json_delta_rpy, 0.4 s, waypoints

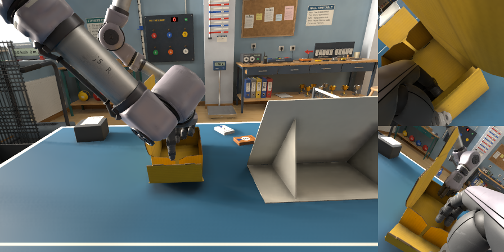R 25 -221 156, -2 22 -98, 23 95 21, 50, tips 15 16 124, 23 78 125, 5 83 125, -11 40 66, -27 38 59. L 105 102 45, 6 15 -99, 33 93 16, 4, tips 15 -36 123, 21 -55 123, 5 -54 122, -12 -43 56, -28 -40 50. Base. Camera -50 -731 401, 21 91 -35, 97 -24 -4

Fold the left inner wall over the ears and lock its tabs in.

{"right": {"position": {"x": -19.7, "y": -65.5, "z": -2.5}, "rotation": {"roll": -1.3, "pitch": -3.9, "yaw": -1.1}, "grip": 0.50, "thumb": {"thumb_x": -0.1, "thumb_y": -0.1, "thumb_z": 0.4}, "index": {"index_x": -0.1, "index_y": 0.5, "index_z": 0.2}, "middle": {"middle_x": 0.0, "middle_y": -4.0, "middle_z": 0.0}, "ring": {"ring_x": 0.1, "ring_y": -0.1, "ring_z": 0.0}, "little": {"little_x": 0.0, "little_y": -0.1, "little_z": 0.7}}, "left": {"position": {"x": -0.5, "y": 0.1, "z": -4.4}, "rotation": {"roll": 0.3, "pitch": -0.1, "yaw": -0.2}, "grip": 0.01, "thumb": {"thumb_x": 3.1, "thumb_y": -30.1, "thumb_z": -14.0}, "index": {"index_x": -1.0, "index_y": 12.4, "index_z": -5.0}, "middle": {"middle_x": 0.0, "middle_y": 8.9, "middle_z": -4.1}, "ring": {"ring_x": 0.0, "ring_y": 0.0, "ring_z": 0.1}, "little": {"little_x": 0.0, "little_y": 0.0, "little_z": -0.1}}}
